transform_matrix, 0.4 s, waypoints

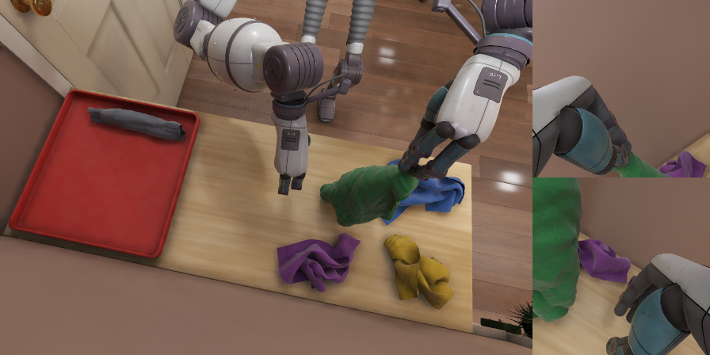R 753 -124 106, -1 8 -100, 100 0 -1, 32, tips 22 32 153, 29 84 155, 6 84 155. L 787 42 331, 39 -17 -91, -89 20 -42, 0, tips 19 -49 154, 27 -60 154, 6 -59 154. Base. Camera 980 -177 765, -29 -1 -96, -14 99 3
right matrix: -0.004 1.000 -0.006 0.753 0.996 0.004 0.084 -0.124 0.084 -0.006 -0.996 0.106; gripper: 0.032; thumb: 0.022 0.032 0.153; index: 0.029 0.084 0.155; middle: 0.006 0.084 0.155
left matrix: -0.252 -0.887 0.386 0.787 -0.965 0.200 -0.172 0.042 0.076 -0.416 -0.906 0.331; gripper: 0.000; thumb: 0.019 -0.049 0.154; index: 0.027 -0.060 0.154; middle: 0.006 -0.059 0.154
base: 0.000 0.000 0.000

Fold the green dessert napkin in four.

right middle: 0.006 0.085 0.155
left thumb: 0.024 -0.078 0.143; index: 0.029 -0.043 0.147; middle: 0.007 -0.051 0.150
